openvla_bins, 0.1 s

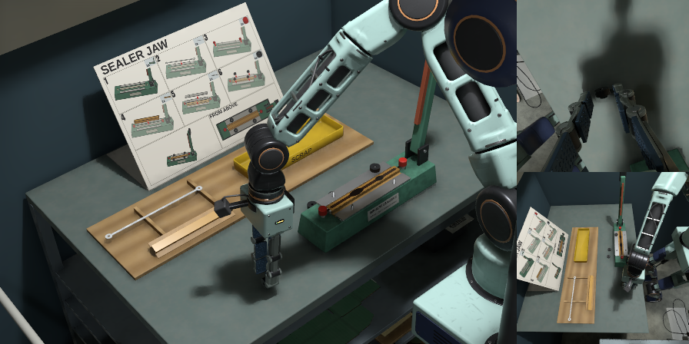R 15 187 1563, 0 81 58, -48 -51 71, 32. Base. Camera 1151, -8 -79 -61

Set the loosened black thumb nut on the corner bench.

127 128 127 135 135 118 60 128 128 128
